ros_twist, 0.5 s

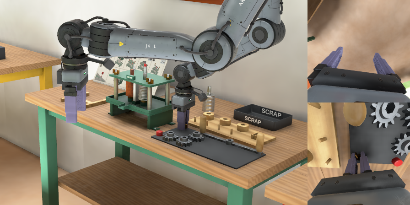R 262 -422 19, 0 0 -100, 46 89 0, 14. L 536 139 243, 0 0 -100, 0 100 0, 94. Camera 230 1414 673, 8 -95 -29, -100 -9 2

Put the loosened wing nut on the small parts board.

right_twist: {linear: {x: 0.001, y: 0.000, z: -0.001}, angular: {x: 0.00, y: 0.00, z: 0.00}}
right_gripper: {position: 0.032}
left_twist: {linear: {x: 0.000, y: 0.000, z: 0.000}, angular: {x: 0.00, y: 0.00, z: 0.00}}
left_gripper: {position: 0.094}
